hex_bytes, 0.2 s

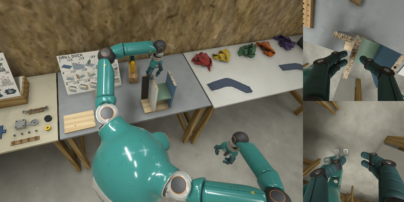R 466 1041 385, -1 100 1, 72 1 -69, 36, tips 0 -27 145, 12 26 147, -12 26 146. L 78 932 878, -6 100 -3, 85 7 53, 30, tips 0 24 146, 12 -23 147, -12 -23 147. Base. Camera 1235, 5 81 58, 100 -7 0

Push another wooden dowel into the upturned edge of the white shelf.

800800800800800800B6C8008008008008008008008008008188058887B77FF7FFADC80084B7F48007B57F48007AF801800800800
